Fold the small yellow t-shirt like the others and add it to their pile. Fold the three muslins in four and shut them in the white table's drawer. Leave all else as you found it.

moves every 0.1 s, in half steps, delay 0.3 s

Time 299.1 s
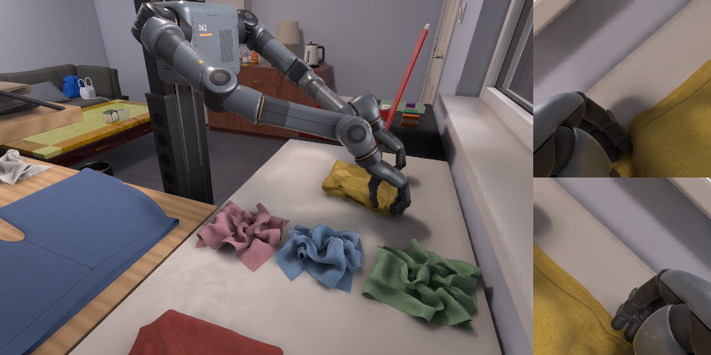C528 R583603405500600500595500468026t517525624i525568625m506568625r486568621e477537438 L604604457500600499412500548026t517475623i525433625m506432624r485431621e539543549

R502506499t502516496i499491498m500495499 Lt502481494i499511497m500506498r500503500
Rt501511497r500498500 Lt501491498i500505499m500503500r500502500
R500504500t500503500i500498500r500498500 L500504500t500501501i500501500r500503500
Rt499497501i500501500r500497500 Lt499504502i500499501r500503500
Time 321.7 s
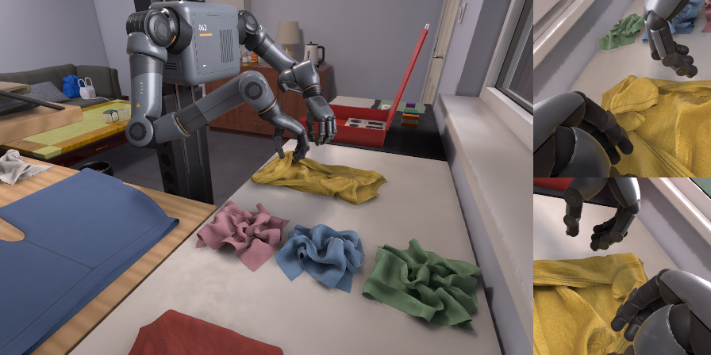C528 R522583441498600500599502512025t517526623i525567625m506568624r486567621e419569448 L550583471499600502455498589021t516472624i525434624m506434624r486434621e540547582

R508500502500484500500 L544498476498532501500t500502500i500498500m500498500r500498500
R509500504499482498500t500497500i500503500m500503500r500503500 L544498476497530499500
R509500504499482498500 L543500474499530498500t501502500m500498500r500498500
R508502502502484499500t500497500i500503500m500503500r500503500 L543500474499532498500i500499500
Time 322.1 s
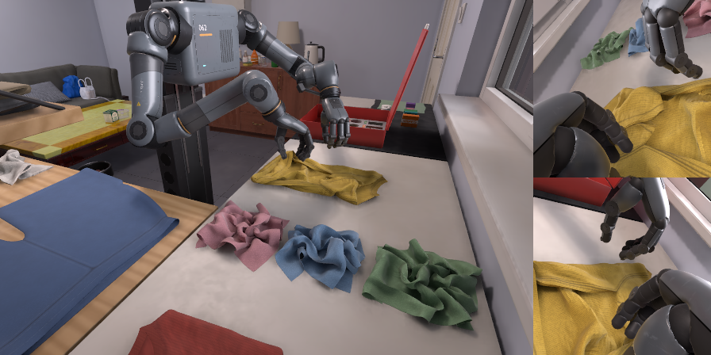C528 R525583441499600500597501525031t517523623i526571625m506571624r485571621e421568445 L560583465499600502478498598025t516474623i525432624m506432624r486432621e545541578

R510500501502484499500 L543500474497532499500t500502500i500498500m500498500r500498500
R510500501500484500500t500496500i500503500m500503500r500503500 L544500476497532499500r500499500
R511502503500482500500 L544500476499530498500t500502500r500499500
R519508508499478498500t500496500i500504500m500504500r500503500 L528508474499524498500
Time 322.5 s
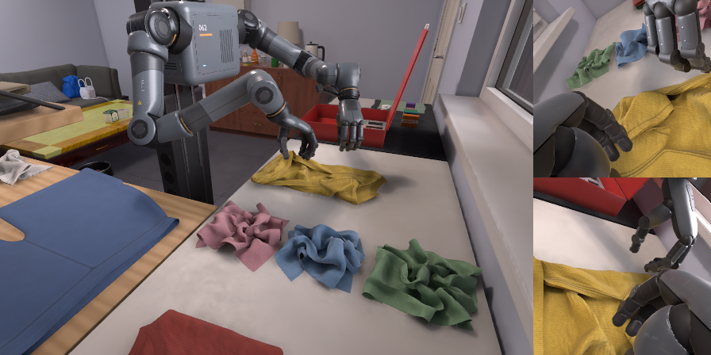C528 R527583442500600500593500537037t517520623i526574625m506574624r485574621e424567443 L570583460500600501502499600029t517476623i526430624m506430624r485430621e548536569

R526514512500474500500t500498500i500502500m500502500 L514518473500520500500t500502500i500499500m500499500r500499500
R531516516500472500500t500496500i500504500m500504500r500504500 L511522475500518500500
R531516516500472500500t500498500i500502500m500502500r500502500 L511522475499516498500i500498500m500498500r500498500
R531516516500472500500t500495500i500505500m500505500r500505500 L511524475499516498500t500501500i500499500m500499500r500499500
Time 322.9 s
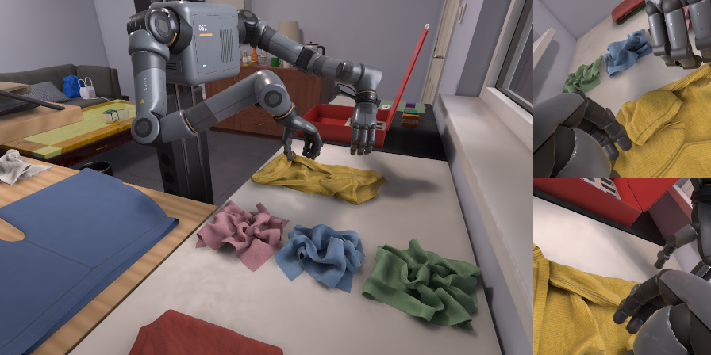C528 R531585443500600500585500552044t517517623i526577625m506577624r485577621e429565440 L576585454500600500521500598032t517478623i526429624m506429624r485429621e548532558

R531516516500472500500t500498500i500502500m500502500r500502500 L510522473500516500500t500501500i500499500m500499500r500499500
R531518516502472499500t500494500i500505500m500505500r500505500 L510522473500518500500
R527516514501474497500 L509522476500516500500t500501500
R517516509499484498500 L505524485
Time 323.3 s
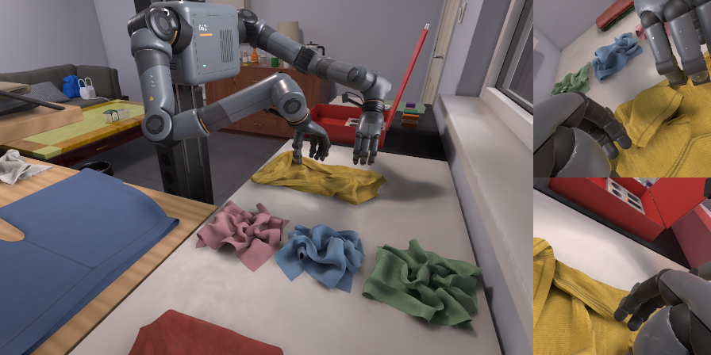C528 R538588447499600500572501570052t517513623i527581625m506582624r484582621e438562438 L579590448500600500533500594035t517479623i526428624m506427624r485427621e546531546

R505518504 L502524496501502497500
R499518503 L501524502
R498518501 L500522500500500500500
R500518500 L500524500
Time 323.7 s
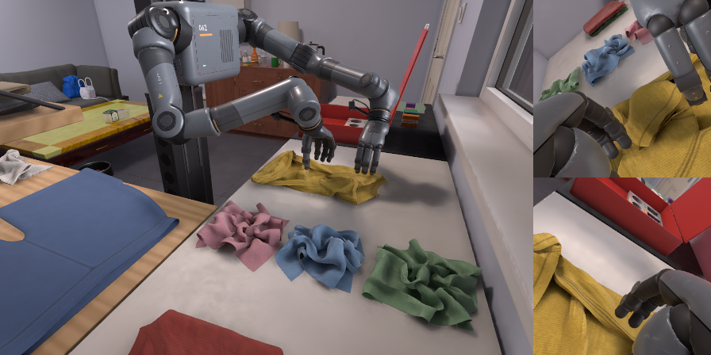C528 R542592448500600500562500578060t517508623i527585625m506585624r484585621e443560437 L580595445500600500540500591036t517479623i526427624m506427624r485427621e541528535

R500518500 L500522500
R500510500 L500514500
hold
hold
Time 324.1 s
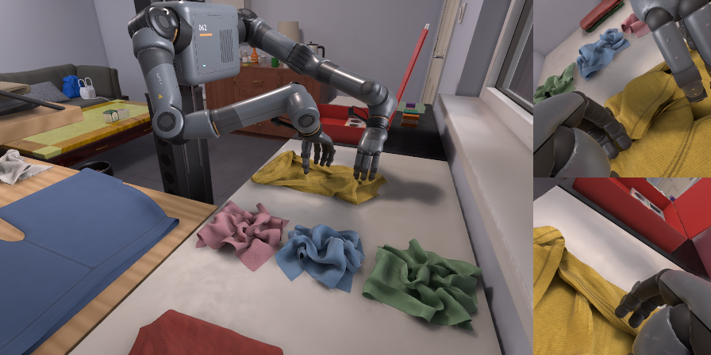C528 R542596449500600500563500578060t517508623i527585625m506585624r484585621e442561438 L580601445500600500540500591036t517479623i526427624m506427624r485427621e538528531

R500500500
hold
L501498502
R498498501
hold
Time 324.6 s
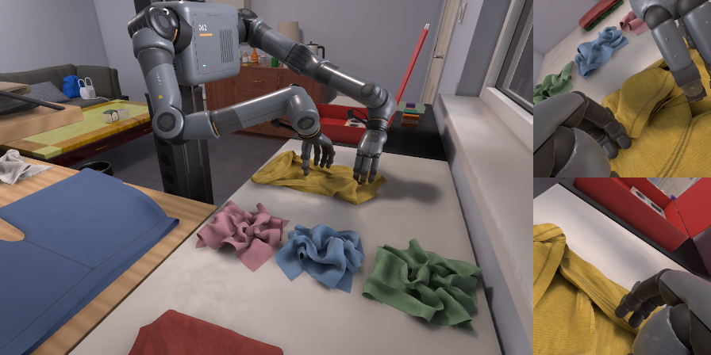C528 R542597449500600500563500578060t517508623i527585625m506585624r484585621e442561438 L580601445500600500540500591036t517479623i526427624m506427624r485427621e538528530

hold
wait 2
L500504500
L500506500
L499506498
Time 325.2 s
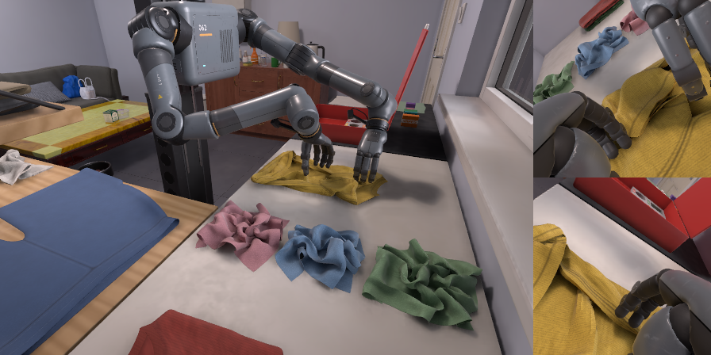C528 R542597449500600500563500578060t517508623i527585625m506585624r484585621e442561438 L580601445500600500540500591036t517479623i526427624m506427624r485427621e538528530

L500506500
L500506500
L500506500
L500506500
